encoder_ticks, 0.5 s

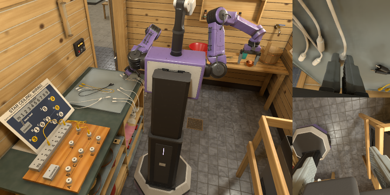R joints 156 -15 -54 116 52 -77 -43, 349 -472 360, 0 0 -100, 0 -100 0, 94. L joints 112 -13 -24 112 54 10 20, 423 460 47, 14 56 -82, -96 27 1, 10. Torso joints 835. Base. Camera -1022 -72 1023, 77 18 -62, 23 -97 1
3828,1877,1428,3364,2644,1173,1558,94,3325,1898,1771,3326,2660,2162,2271,10,835,0,0,2048

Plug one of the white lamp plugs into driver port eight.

3828,1878,1428,3364,2644,1173,1558,94,3516,2014,1663,3513,2366,2191,2089,0,835,0,0,2048
